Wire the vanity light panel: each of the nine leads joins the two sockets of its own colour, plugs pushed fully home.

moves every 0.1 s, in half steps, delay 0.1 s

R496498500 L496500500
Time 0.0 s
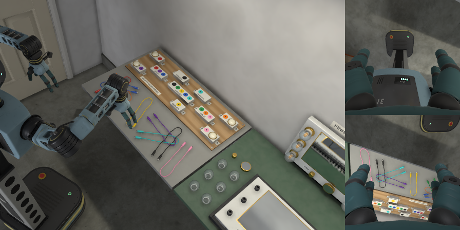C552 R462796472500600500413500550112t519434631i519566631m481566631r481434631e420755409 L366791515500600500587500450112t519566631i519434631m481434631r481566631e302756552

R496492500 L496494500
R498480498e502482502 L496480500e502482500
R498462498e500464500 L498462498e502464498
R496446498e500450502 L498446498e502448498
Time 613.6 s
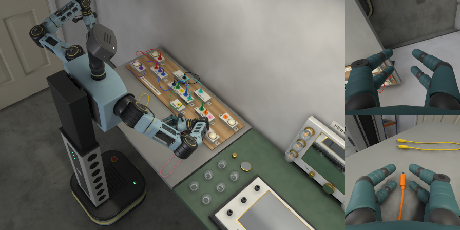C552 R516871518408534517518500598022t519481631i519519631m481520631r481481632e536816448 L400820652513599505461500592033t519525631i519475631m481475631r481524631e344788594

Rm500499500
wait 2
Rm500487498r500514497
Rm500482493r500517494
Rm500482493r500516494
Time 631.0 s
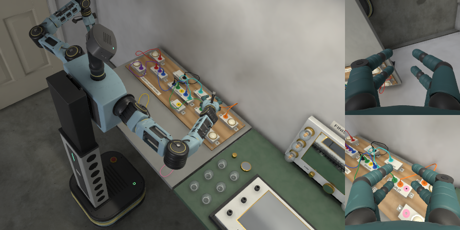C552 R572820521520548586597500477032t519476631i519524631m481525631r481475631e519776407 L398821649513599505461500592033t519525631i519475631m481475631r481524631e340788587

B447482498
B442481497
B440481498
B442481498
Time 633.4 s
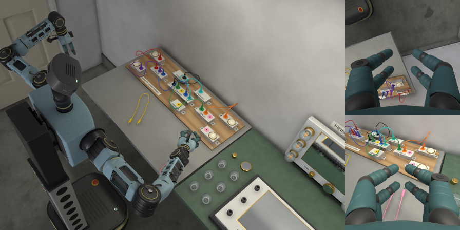C552 R547834476534540585593500463006t519488629i519510628m481510628r481490628e496781367 L375820605513599505463500593033t519525631i519475631m481475631r481524631e318788548

R494588496512524494500
R494588498512522494500i500510504m500510504
R496582498510522494500t500497501e520556530
R496572500510518494500
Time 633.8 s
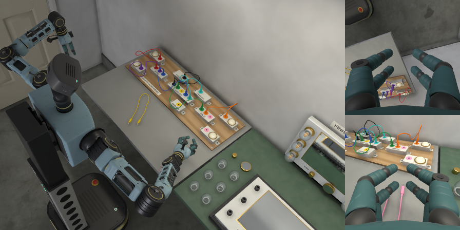C552 R547851476548531582586500450017t519483631i519517630m481516630r481483630e500792371 L375820605513599505463500593033t519525631i519475631m481475631r481524631e318788548

R496552500508514496500
R496536500504510496500
R498518498
hold
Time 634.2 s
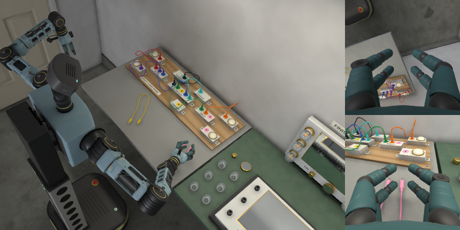C552 R546860476555526579582500443019t519482631i519518631m481518631r481482631e502797375 L375820605513599505463500593033t519525631i519475631m481475631r481524631e318788548

hold
hold
R502508504t500499500i500501500m500501500r500499500
R506516512
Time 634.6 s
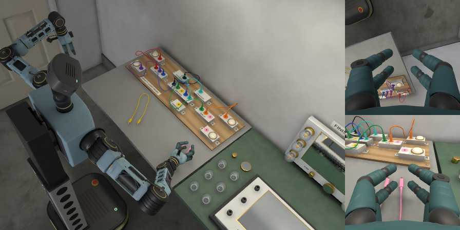C552 R546861476556526579582500442019t519482631i519518631m481518631r481482631e502798375 L375820605513599505463500593033t519525631i519475631m481475631r481524631e318788548

R510528520500502500500t500499500
R510534524t500499500m500501500
R510538522500504500500
R508536516
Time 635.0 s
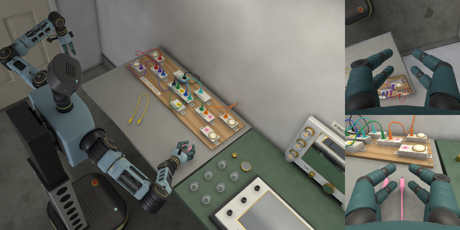C552 R548866480557526578581500441021t519481631i519519631m481519631r481481631e504803379 L375820605513599505463500593033t519525631i519475631m481475631r481524631e318788548

R506530510
R504522506
hold
hold
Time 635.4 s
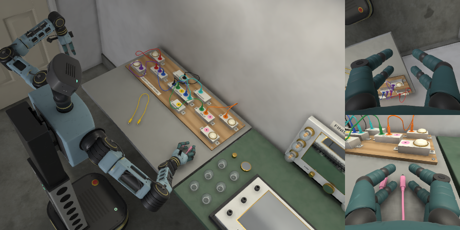C552 R549870482557526578581500441022t519481631i519519631m481519631r481481631e504807382 L375820605513599505463500593033t519525631i519475631m481475631r481524631e318788548

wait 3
R500498498r500499501
hold
hold
Rm500486496r500515496
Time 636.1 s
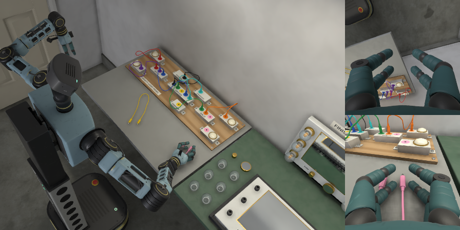C552 R549871482557526578581500441022t519481631i519519631m481519631r481481631e504807382 L375820605513599505463500593033t519525631i519475631m481475631r481524631e318788548

Rm500482493r500518493
Rm500483493r500518493
Rm500483492r500517492
Rm500483492r500517492
hold
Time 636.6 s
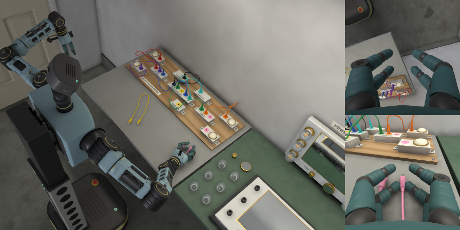C552 R549871482557526578580500441022t519481631i519519631m481511629r481489629e504807382 L375820605513599505463500593033t519525631i519475631m481475631r481524631e318788548

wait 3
R498490496500498502500
R496478496498496502500
R496456492496490504500
R492434488494486504500
R486412482492480506500
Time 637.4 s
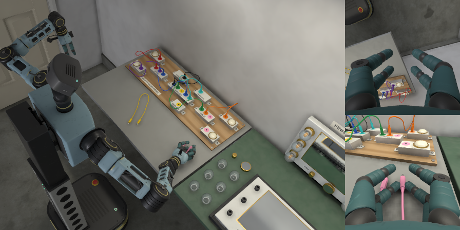C552 R549867481555528579582500443022t519481631i519519631m481511629r481489629e504804380 L375820605513599505463500593033t519525631i519475631m481475631r481524631e318788548

R478396478490478506500
R470388472490476506500
R464384470490474504500
R460384468490474504500
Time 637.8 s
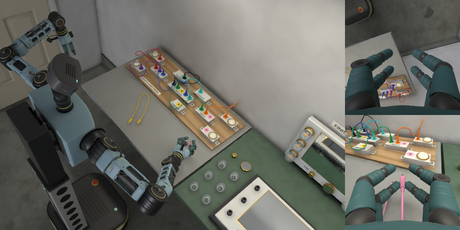C552 R546851478545534583588500452022t519481631i519519631m481511629r481489629e501791371 L375820605513599505463500593033t519525631i519475631m481475631r481524631e318788548

R456386467488476504500
R454388467488476504500
R452388469490476504500
R454388471490476504500
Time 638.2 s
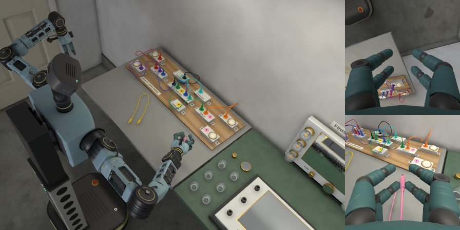C552 R539832472532541586594499465022t519481631i519519631m481511629r481489629e491776363 L375820605513599505463500593033t519525631i519475631m481475631r481524631e318788548

R456386473490474504500
R460384476490474504500
R464380480490474502500
R468380486490474502500
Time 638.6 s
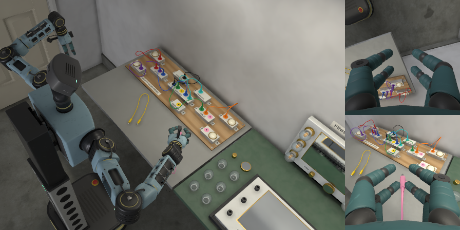C552 R530811467517548586598500481022t519481631i519519631m481511629r481489629e479772356 L375820605513599505463500593033t519525631i519475631m481475631r481524631e318788548

R472378492490472502500
R478376498490472502500
R482374504490472500500
R486374508490472500500
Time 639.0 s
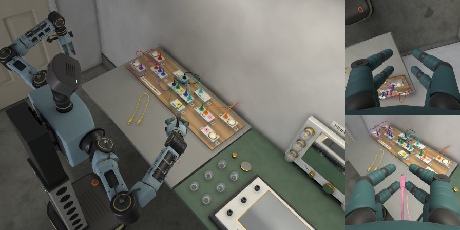C552 R525793466505553585600500494022t519481631i519519631m481511629r481489629e480773356 L375820605513599505463500593033t519525631i519475631m481475631r481524631e318788548

R486374512490472500500
R488374514490472500500
R488376514492474500500
R490380514492474498500
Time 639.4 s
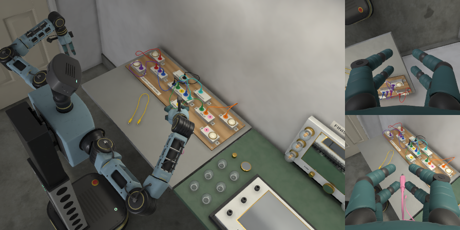C552 R522771467491559580599500511022t519481631i519519631m481511629r481489629e495778366 L375820605513599505463500593033t519525631i519475631m481475631r481524631e318788548

R490388514492476498500
R490402512492478498500
R490420510494484498500
R490444506496488498500
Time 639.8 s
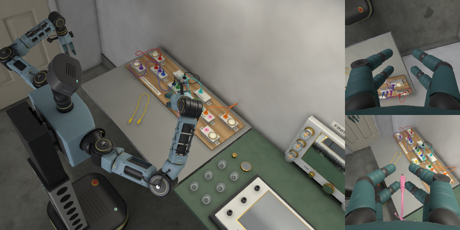C552 R521750470479563575596500527022t519481631i519519631m481511629r481489629e514778392 L375820605513599505463500593033t519525631i519475631m481475631r481524631e318788548

R492464504
R496480502498496500500
hold
hold
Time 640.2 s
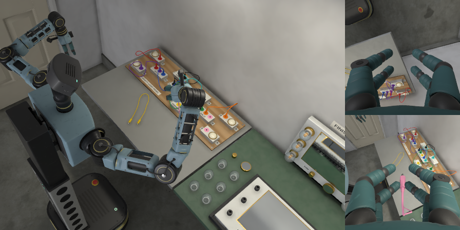C552 R520744471476565573595500531022t519481631i519519631m481511629r481489629e515775397 L375820605513599505463500593033t519525631i519475631m481475631r481524631e318788548

hold
hold
hold
hold
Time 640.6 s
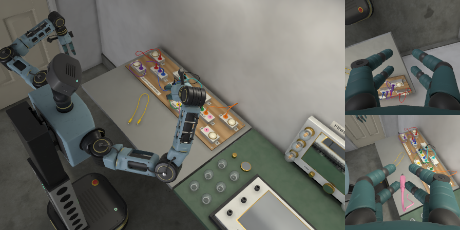C552 R520744471476565572595500531022t519481631i519519631m481511629r481489629e515775398 L375820605513599505463500593033t519525631i519475631m481475631r481524631e318788548

R500500496
hold
R500500496
hold
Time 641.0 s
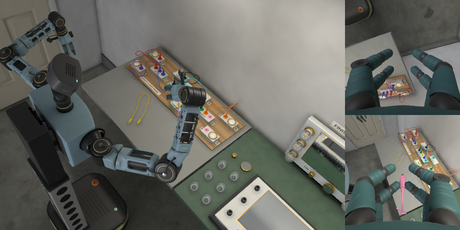C552 R520744471476565572595500531022t519481631i519519631m481511629r481489629e515775398 L375820605513599505463500593033t519525631i519475631m481475631r481524631e318788548

hold
hold
hold
hold
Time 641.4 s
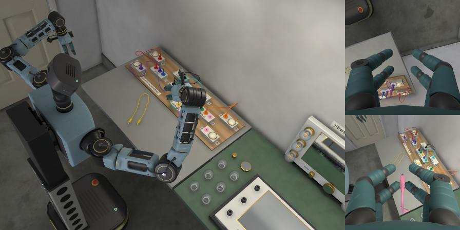C552 R520744471476565572595500531022t519481631i519519631m481511629r481489629e515775398 L375820605513599505463500593033t519525631i519475631m481475631r481524631e318788548

hold
hold
hold
hold
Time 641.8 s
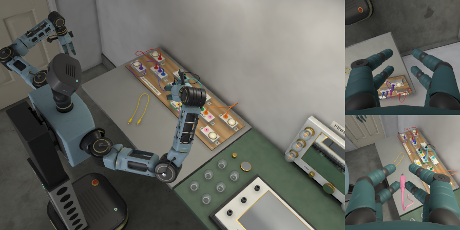C552 R520744471476565572595500531022t519481631i519519631m481511629r481489629e515775398 L375820605513599505463500593033t519525631i519475631m481475631r481524631e318788548

hold
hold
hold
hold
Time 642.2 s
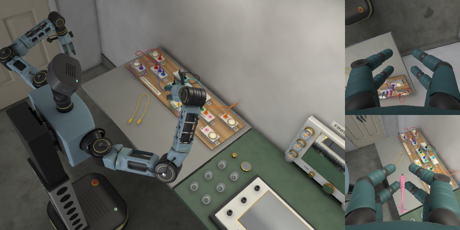C552 R520744471476565572595500531022t519481631i519519631m481511629r481489629e515775398 L375820605513599505463500593033t519525631i519475631m481475631r481524631e318788548

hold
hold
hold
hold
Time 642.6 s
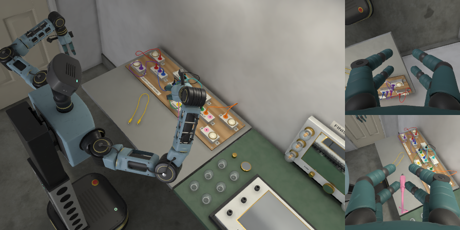C552 R520744471476565572595500531022t519481631i519519631m481511629r481489629e515775398 L375820605513599505463500593033t519525631i519475631m481475631r481524631e318788548

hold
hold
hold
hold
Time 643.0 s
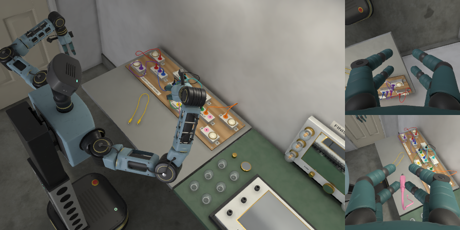C552 R520744471476565572595500531022t519481631i519519631m481511629r481489629e515775398 L375820605513599505463500593033t519525631i519475631m481475631r481524631e318788548

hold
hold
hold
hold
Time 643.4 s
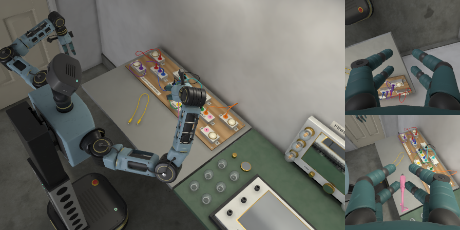C552 R520744471476565572595500531022t519481631i519519631m481511629r481489629e515775398 L375820605513599505463500593033t519525631i519475631m481475631r481524631e318788548

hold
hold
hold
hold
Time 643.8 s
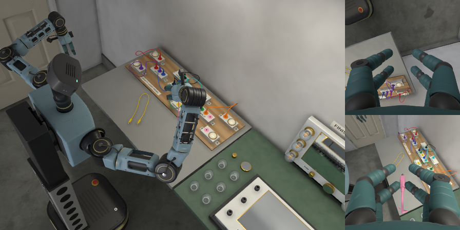C552 R520744471476565572595500531022t519481631i519519631m481511629r481489629e515775398 L375820605513599505463500593033t519525631i519475631m481475631r481524631e318788548

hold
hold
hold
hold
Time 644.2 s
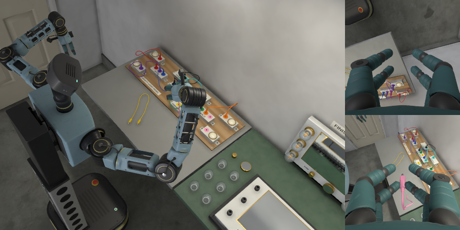C552 R520744471476565572595500531022t519481631i519519631m481511629r481489629e515775398 L375820605513599505463500593033t519525631i519475631m481475631r481524631e318788548

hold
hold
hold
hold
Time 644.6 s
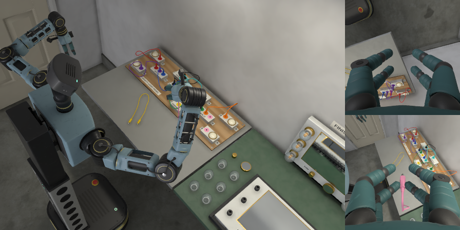C552 R520744471476565572595500531022t519481631i519519631m481511629r481489629e515775398 L375820605513599505463500593033t519525631i519475631m481475631r481524631e318788548

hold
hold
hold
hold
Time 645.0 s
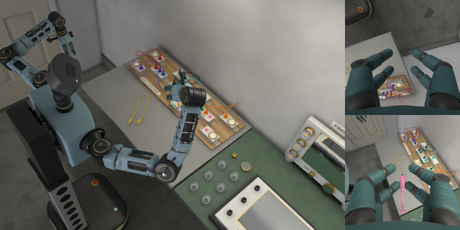C552 R520744471476565572595500531022t519481631i519519631m481511629r481489629e515775398 L375820605513599505463500593033t519525631i519475631m481475631r481524631e318788548

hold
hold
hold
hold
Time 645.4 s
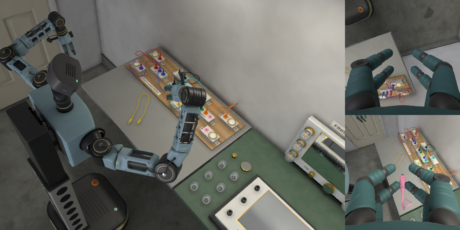C552 R520744471476565572595500531022t519481631i519519631m481511629r481489629e515775398 L375820605513599505463500593033t519525631i519475631m481475631r481524631e318788548

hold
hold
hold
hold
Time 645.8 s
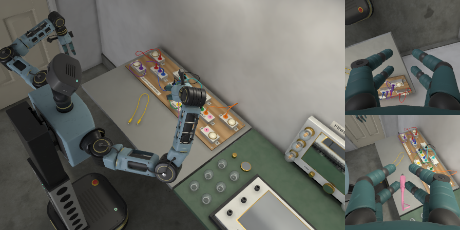C552 R520744471476565572595500531022t519481631i519519631m481511629r481489629e515775398 L375820605513599505463500593033t519525631i519475631m481475631r481524631e318788548

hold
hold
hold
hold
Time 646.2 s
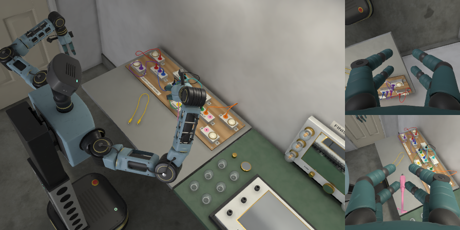C552 R520744471476565572595500531022t519481631i519519631m481511629r481489629e515775398 L375820605513599505463500593033t519525631i519475631m481475631r481524631e318788548

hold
B504498503
B514495509
B528490517
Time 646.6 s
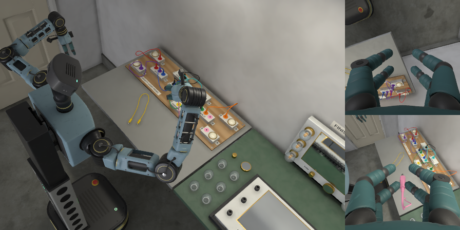C552 R520744471476565572595500532022t519481631i519519631m481511629r481489629e516775398 L375820605513599505462500593033t519525631i519475631m481475631r481524631e318788548

B540486524
B548483530
L508500502 B553482533
B554481534
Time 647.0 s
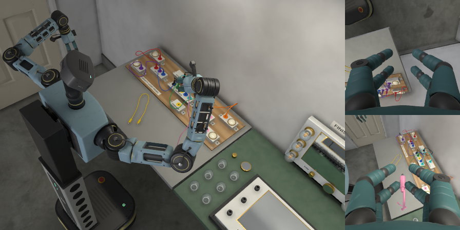C552 R533744485471565571593500538022t519481631i519519631m481511629r481489629e534775412 L380820609513599506456500590033t519525631i519475631m481475631r481524631e327788549

B551482532
B545484528
B536487523
B525491516
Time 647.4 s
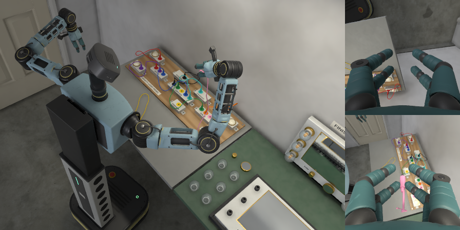C552 R553745509464565567588501547022t519481631i519519631m481511629r481489629e562775438 L387820616512599507447500585033t519525631i519475631m481475631r481524631e341788550

B512496508
hold
hold
hold
